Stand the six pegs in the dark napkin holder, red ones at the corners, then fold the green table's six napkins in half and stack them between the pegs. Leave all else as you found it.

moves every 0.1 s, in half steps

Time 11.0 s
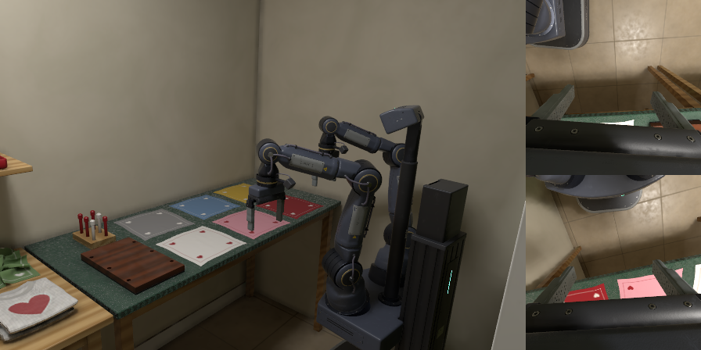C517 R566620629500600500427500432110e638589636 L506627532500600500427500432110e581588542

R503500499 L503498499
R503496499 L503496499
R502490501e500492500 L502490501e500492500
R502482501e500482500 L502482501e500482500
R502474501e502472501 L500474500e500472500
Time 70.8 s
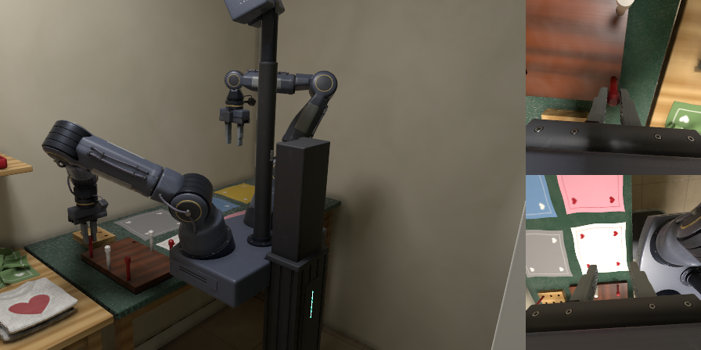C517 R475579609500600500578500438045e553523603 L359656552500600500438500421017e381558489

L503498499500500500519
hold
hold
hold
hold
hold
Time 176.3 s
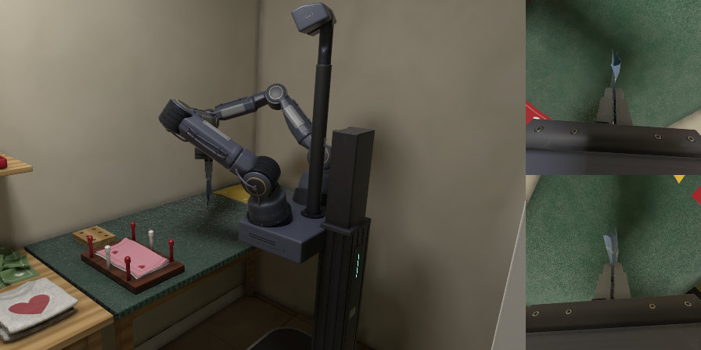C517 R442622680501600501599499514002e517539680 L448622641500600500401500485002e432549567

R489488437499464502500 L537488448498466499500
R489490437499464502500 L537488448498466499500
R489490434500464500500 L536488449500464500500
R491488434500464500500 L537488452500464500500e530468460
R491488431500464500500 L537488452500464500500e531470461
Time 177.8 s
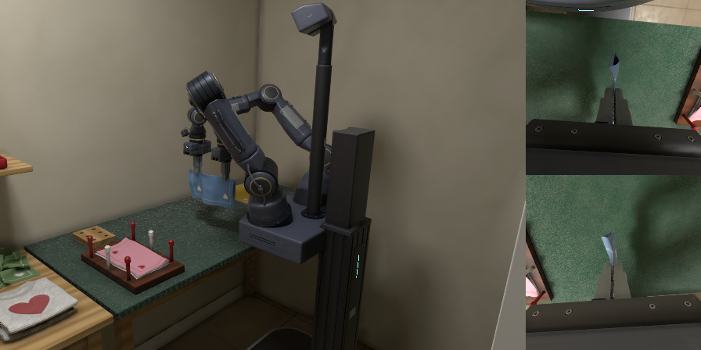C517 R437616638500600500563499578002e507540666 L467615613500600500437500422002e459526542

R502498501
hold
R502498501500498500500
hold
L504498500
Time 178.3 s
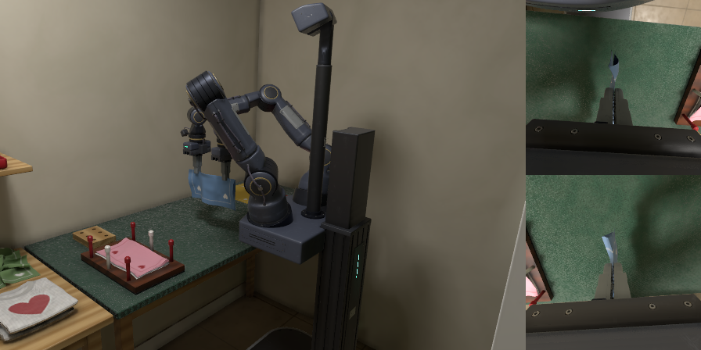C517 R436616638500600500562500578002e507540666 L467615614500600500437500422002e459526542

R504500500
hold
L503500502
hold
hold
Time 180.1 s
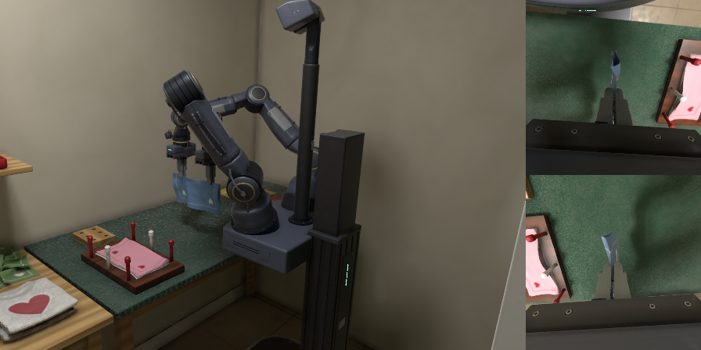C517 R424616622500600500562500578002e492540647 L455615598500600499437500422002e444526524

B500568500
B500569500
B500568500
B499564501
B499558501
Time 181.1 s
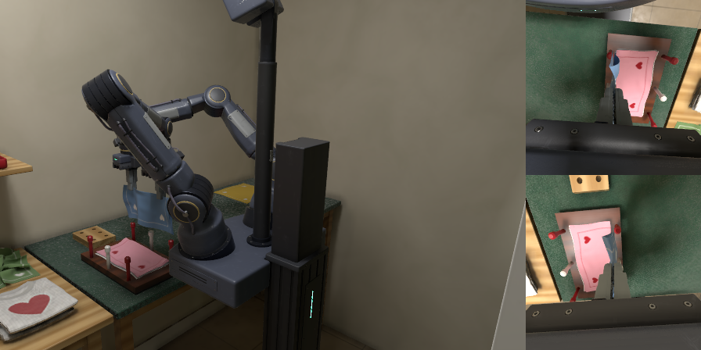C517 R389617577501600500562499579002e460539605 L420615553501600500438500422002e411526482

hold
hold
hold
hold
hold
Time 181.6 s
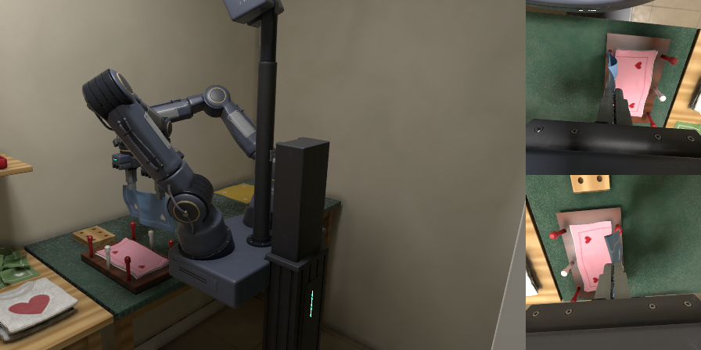C517 R389616577500600500562500579002e459540605 L420616553500600500438500422002e411526482

hold
hold
hold
hold
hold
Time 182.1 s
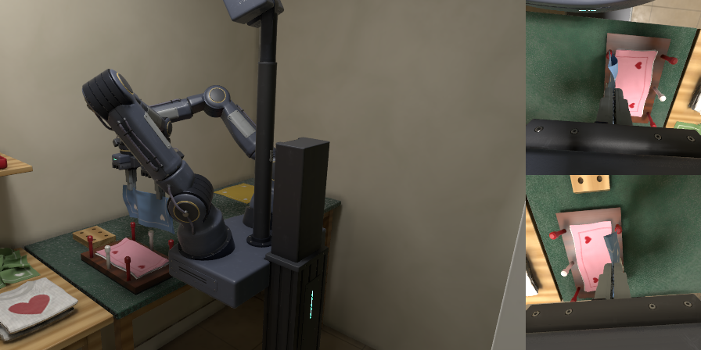C517 R389616577500600500562500579002e459540605 L420615553500600500438500422002e411526482

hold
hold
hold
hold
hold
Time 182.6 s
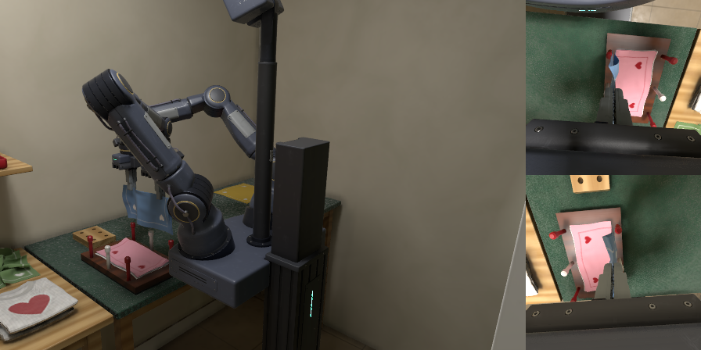C517 R389616577500600500562500579002e459540605 L420615553500600500438500422002e411526482

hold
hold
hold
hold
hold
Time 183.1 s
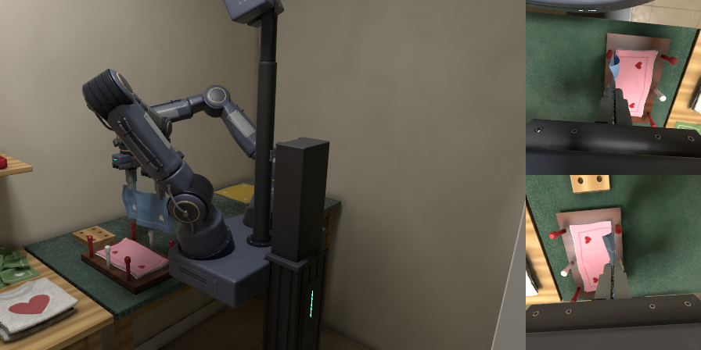C517 R389616577500600500562500579002e459540605 L420615553500600500438500422002e411526482

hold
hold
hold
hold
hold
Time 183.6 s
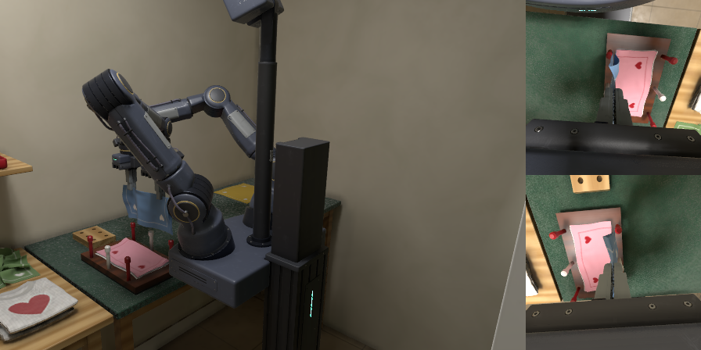C517 R389616577500600500562500579002e459540605 L420615553500600500438500422002e411526482

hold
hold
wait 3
R493498489 L494500487
R482498475 L482502472
R468500457 L469502455
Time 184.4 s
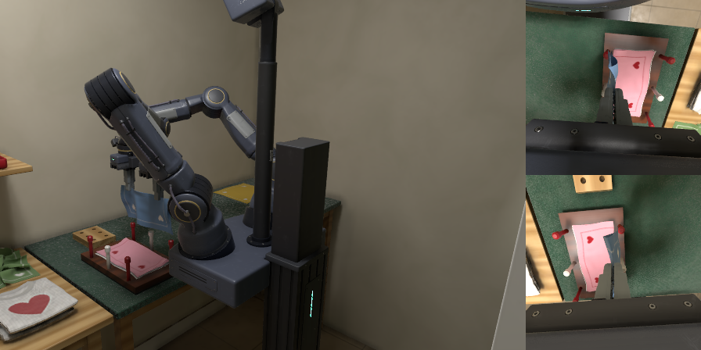C517 R387616575501600500562500579002e458541603 L418616551500600500438500422002e414525479

R458502446 L459502444
R454506441 L452506437
R451512439499502502500 L451514435
R462526451 L463528449
R473540464 L474540463
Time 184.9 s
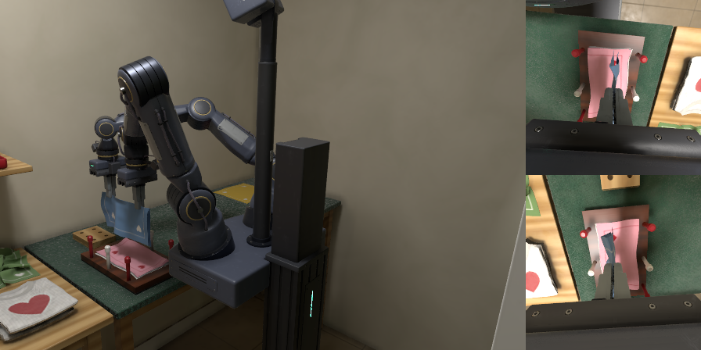C517 R376619560501600500563500578002e447550591 L407619536500600500438500422002e433518476

R480550476 L481550474
R485556479 L486556477
R487552480 L488552481
R488546481 L490544482
R489536484 L490536482
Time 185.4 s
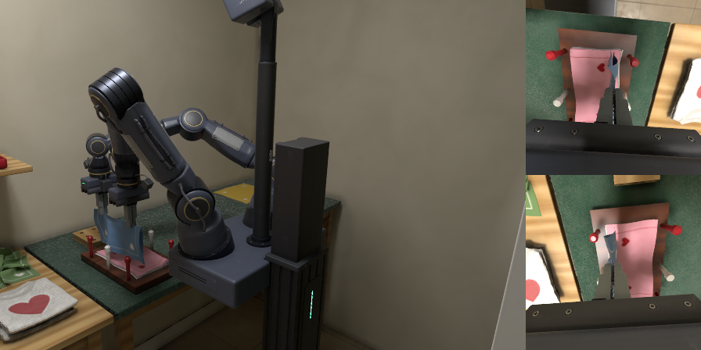C517 R371633555501600500562500578002e441559585 L402633530501600500438500422002e419526471

R491530488 L491530485
R495520492 L495522490
R499514494 L497514493
R500506496
hold
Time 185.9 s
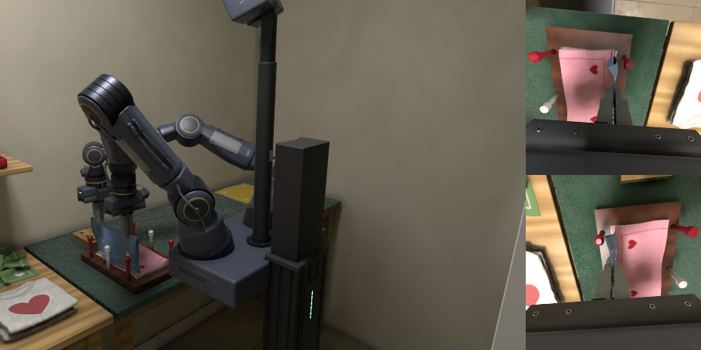C517 R369638552500600500563500578002e439563583 L400638528500600500438500422002e414529470

L503498499
hold
hold
hold
R503498502
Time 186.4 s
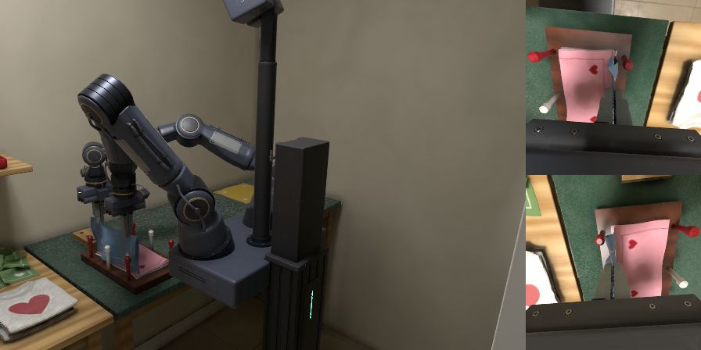C517 R369638552500600500563500578002e439563583 L400638527500600500438500422002e414529470

hold
hold
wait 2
R502504501 L503506499
R502512501 L503512502
R504520505498498503500 L505520503498500503500
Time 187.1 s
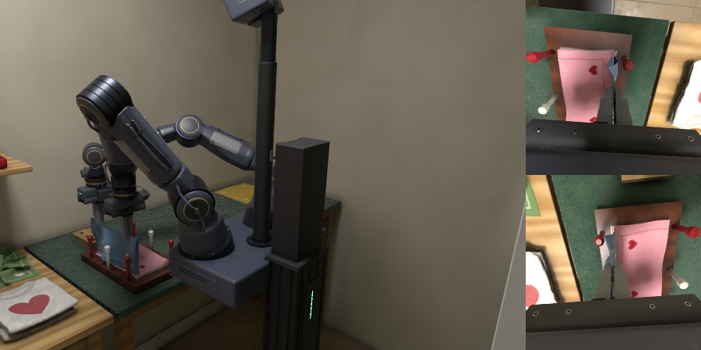C517 R369639552500600500562500578002e439564583 L400639527500600500438500422002e413530470

R506522509494498506500 L507522507496498507500
R512524515490500508500 L513524513490498508500
R514524516487500513500 L517526518487500510500
R516524519484500514500 L518526520484500514500
R518522520484500514500 L518522520484500514500
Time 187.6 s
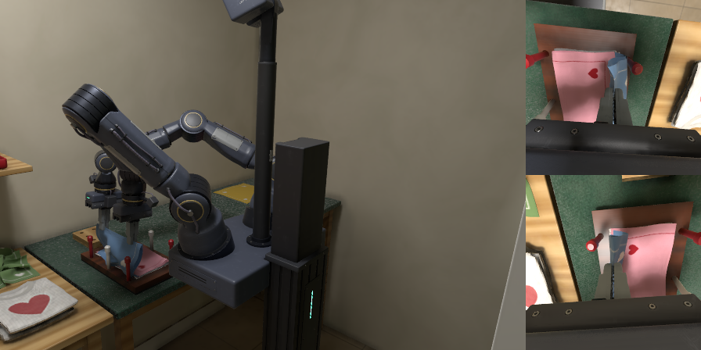C517 R371645555493599492562510578002e442560593 L402645530494600492438490422002e400536479

R520520521483500513500 L519520519483500513500
R520520521483500513500 L521520520483500513500e446540577
R520520524483500513500 L521522523484500514500
R520520521484500514500 L520522521484500514500
R521520523484500514500 L520520521484500514500
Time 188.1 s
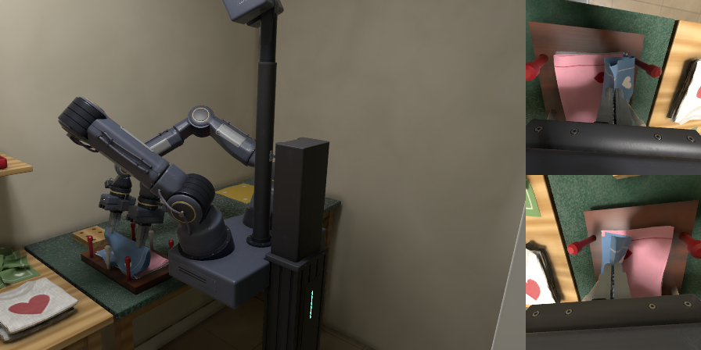C517 R375652561481595477559530575002e447558608 L406652536481595477441470425002e388545499

R520520521484500514500 L520520521483500513500
R520520524482500515500 L521520523482500515500
R520518521482500515500 L521520523482500515500
R519518523482500515500 L521518523482500515500
R520518521482498515500 L521518520482500515500
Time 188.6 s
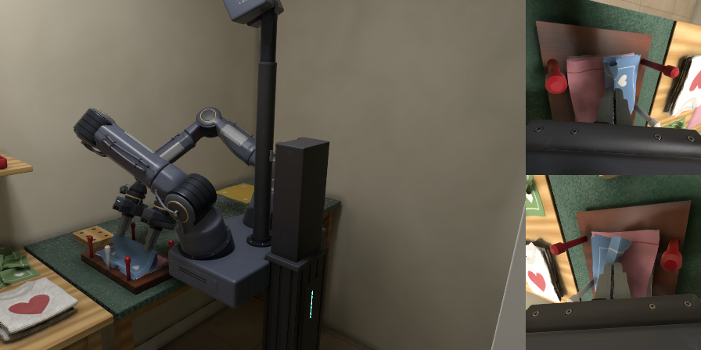C517 R380657567470588463554548569002e453562623 L411657542470588463446452431002e385555525

R521520523481498516500 L521518520481500516500
R520518521480500518500 L518516520480500518500e520548590
R516514519480500518500 L517514518479500515500
R512508515482500515500 L515510514482500515500
R510506511484500511500 L513506510485500512500
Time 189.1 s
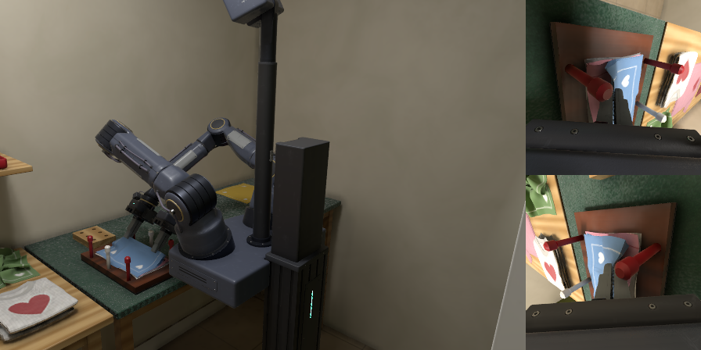C517 R384661572459575448546566559002e461574640 L415661547459575448454434441002e390565546

R507504507489500507500 L507504507490500508500
R503502502494500506500 L503502502495500504500
hold
hold
hold
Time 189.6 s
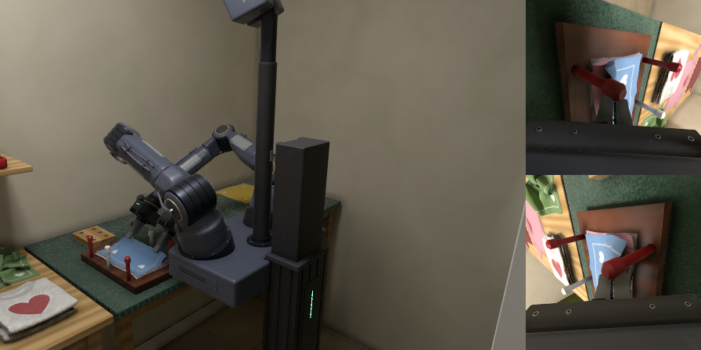C517 R385662573456570444543571556002e465580644 L416662548456571445456429444002e393568551

hold
hold
L501500498
L499500497
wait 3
R501500498500502500514 L503498499500500500514
hold
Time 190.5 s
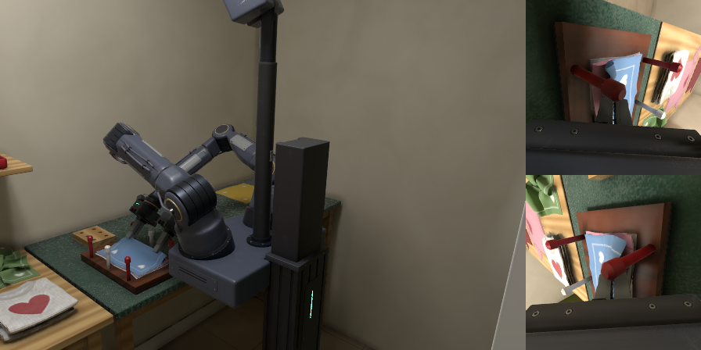C517 R385662573456571445544571555002e465579644 L415662548456571445456429444002e393568551

R501498498500500500500
L501500498
hold
R501500498
hold
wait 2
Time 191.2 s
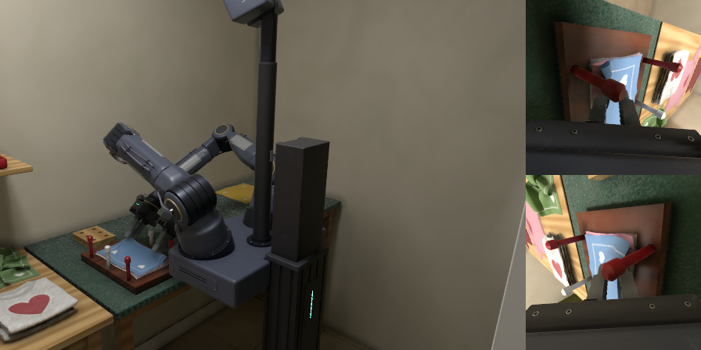C517 R384662573456571444544571555016e465580644 L415662548456571445456429444016e393568551

R505492503 L505492503
R509486508 L509486508
R513478513 L513480513
R516476517 L516476517
R516474519 L517474518
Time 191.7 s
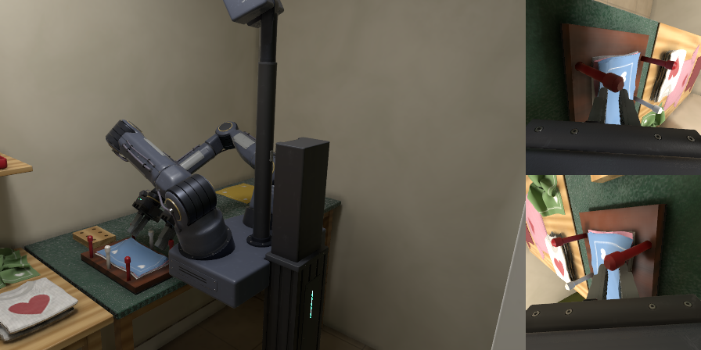C517 R387658576456571445544571555016e468577646 L418658551456571445456429444016e395565551

R517476518 L517474518
R515478514 L514480516
R511482509 L510484511
L505492503
hold
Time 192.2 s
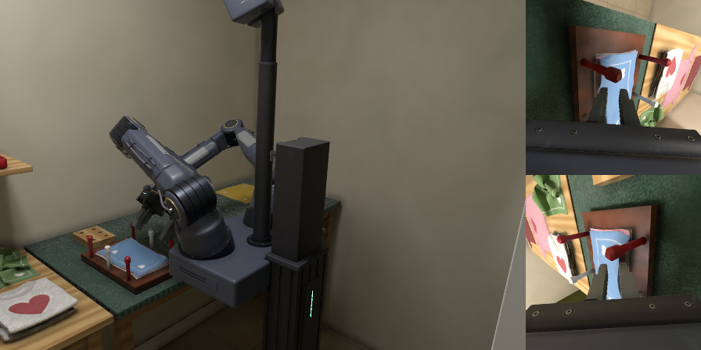C517 R389654579456570445544571555016e473574649 L420654554456571445456429444016e397563553

R501500498
hold
R503496499 L503496499
R509486508 L511486509e501500503
R519472519 L521474520
R533460534501502498500 L532460532501502498500
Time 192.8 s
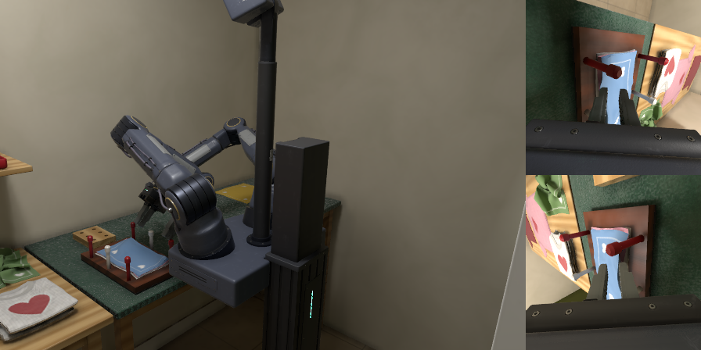C517 R391652581456571444544571555016e476573650 L422652556456571445456429444016e398562553

R543454545504506498500 L538454537502506497500
R551458558510514492500 L539458540507514493500
R557470561513522487529 L535470538512522488529e513482498
R559480564515528483500 L532480536515528483500e504486493
R560486563516532482500 L529486537516530482500e499488490
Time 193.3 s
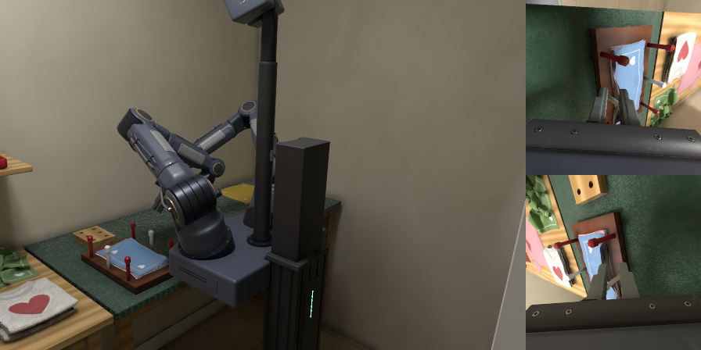C517 R404643596455578457557562553016e490555649 L431643566455578457443437447016e403557554

R560486563516532482500 L526488537516532482500e497488489
R563486562514532481500 L527488536514532481500e494492487
R566486561514532478500 L526488537514532481500e491494485
R565488559513530480500 L525488536513530480500e488498485
R567492563511532479500 L528492543511532479500e489504491
